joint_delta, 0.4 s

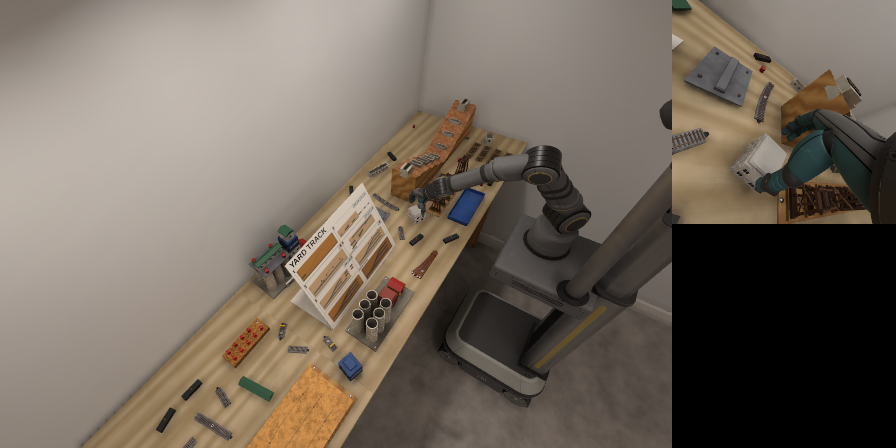R joints -46 30 -34 111 -32 21 77, 524 73 73, 0 0 -100, 87 -49 0, 67, tips 13 0 104, 17 79 105, 4 79 106. Torso joints 571. Base. Camera 160 979 1091, 44 -48 -76, -80 -60 -8

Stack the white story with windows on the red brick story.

R491562490499501452538488t500507500i501493500m500493500 B500500500
